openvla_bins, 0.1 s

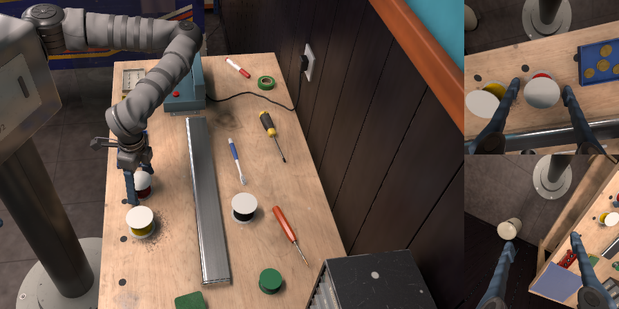R -496 160 775, -3 67 74, 68 -53 51, 124. L -254 84 1188, -3 67 74, 23 -72 66, 98. Camera 1857, 3 -67 -74

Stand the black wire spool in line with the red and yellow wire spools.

128 128 128 128 128 128 255 128 120 119 128 128 128 201
